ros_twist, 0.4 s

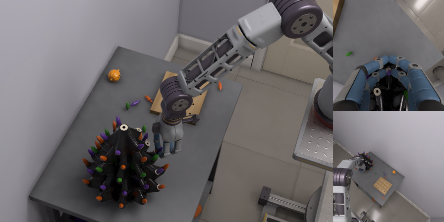R 763 372 135, 6 6 -100, -66 75 0, 0, tips 18 -6 146, 18 7 146, -18 13 146, -18 -12 147. Camera 486 1271 1545, 18 -58 -79, -93 -35 4

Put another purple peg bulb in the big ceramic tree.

twist: {linear: {x: 0.006, y: 0.003, z: -0.013}, angular: {x: 0.00, y: 0.00, z: 0.00}}
gripper: {position: 0.000}
thumb: {thumb_x: 0.000, thumb_y: 0.000, thumb_z: 0.000}
index: {index_x: 0.000, index_y: 0.000, index_z: 0.000}
middle: {middle_x: 0.000, middle_y: 0.000, middle_z: 0.000}
ring: {ring_x: 0.000, ring_y: 0.000, ring_z: 0.000}
